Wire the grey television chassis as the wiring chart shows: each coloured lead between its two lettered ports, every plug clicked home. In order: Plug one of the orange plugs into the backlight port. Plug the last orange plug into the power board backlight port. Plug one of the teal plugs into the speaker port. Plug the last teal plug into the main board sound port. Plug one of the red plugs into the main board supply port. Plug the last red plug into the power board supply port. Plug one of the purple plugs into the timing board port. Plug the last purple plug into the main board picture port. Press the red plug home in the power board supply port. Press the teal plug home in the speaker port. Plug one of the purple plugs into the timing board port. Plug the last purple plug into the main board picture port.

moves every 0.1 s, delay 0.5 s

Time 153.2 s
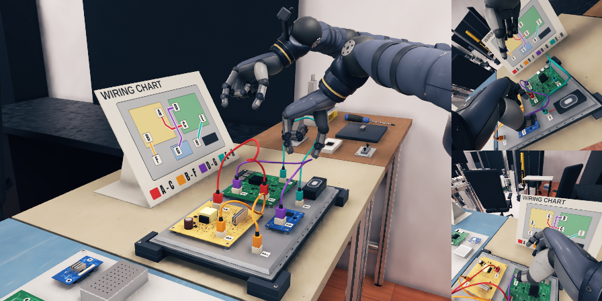C518 R507547480472579446412502547040t515509624i515584626m507544574r490540566l478539559e586522562 L538569456500600500587500450023t515479624i515427625m506457574r491460566l479461560e584525366

L500522500i500501500
L500512500t500492498i501508498m500500499r499500499l500500499
Lt500498500i500502500m500499500r499500500l500500499
Lt501491498i501509498m500500498r500500498l500500498
Lt499501501i499501501m500500501r500500501l500500501
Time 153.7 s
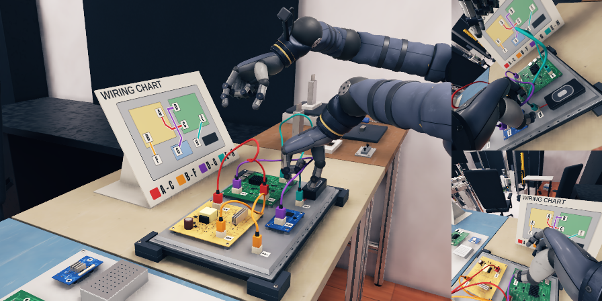C518 R507547480472579446412502547040t515509624i515584626m507544574r490540566l478539559e586522562 L539587456500600500587500450016t515474624i515430625m506457574r491460566l479461560e583531366

Lt499499501i499501501r500500501
Lt499500501i499495501
Lt500496500
Lt500495500
Lt500496500
